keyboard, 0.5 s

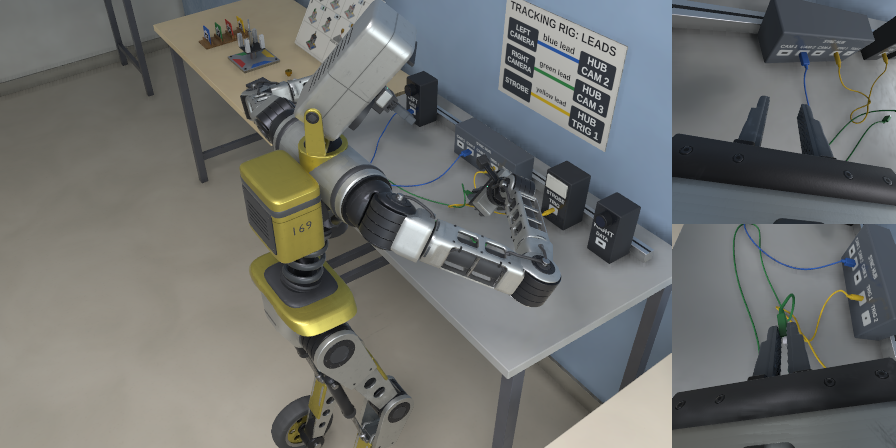R 283 1101 1424, -31 61 73, 69 -39 61, 9. L 148 1087 1783, 73 67 -14, 8 -29 -96, 34. Base. Camera 1226, -4 64 77, 100 6 0

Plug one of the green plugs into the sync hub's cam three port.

R> a53 r65 w49 i13 q4 l14 x9 L> d28 r36 s119 k14 e22 j2
